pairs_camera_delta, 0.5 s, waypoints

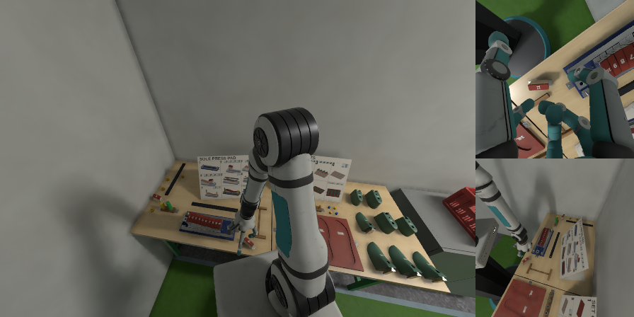R 19 368 805, -13 78 61, 13 -60 79, 81, tips 0 -108 138, 45 -15 147, -9 -13 117, 13 -18 90, -45 -15 146. Base. Camera 1754, 0 -72 -69

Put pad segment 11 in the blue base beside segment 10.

position x=+51 y=+14 z=+21 rotation rx=-8.2 ry=+19.7 rz=+16.3 grip=+1 thumb thumb_x=+0 thumb_y=+1 thumb_z=+0 index index_x=+0 index_y=+0 index_z=+0 middle middle_x=-1 middle_y=-2 middle_z=-4 ring ring_x=+0 ring_y=+1 ring_z=+3 little little_x=+0 little_y=+0 little_z=+0
